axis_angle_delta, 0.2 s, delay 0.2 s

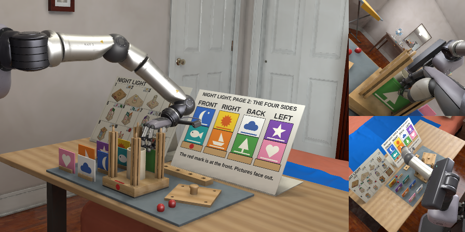R 282 -437 121, -37 19 -91, -78 47 41, 0, tips 12 32 105, 21 44 105, 5 45 106, -8 35 48. Base. Camera -1124 -946 526, 94 29 -20, 30 -95 4

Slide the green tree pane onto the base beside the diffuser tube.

position: 0.0 0.0 -1.3; rotation: 0.35 0.78 -0.51 0.2; gripper: 0.0; thumb: 0.1 0.7 -0.2; index: -0.2 -0.5 -0.1; middle: -0.1 -0.4 -0.2; ring: 0.0 0.0 0.0
base: 0.0 0.0 0.0
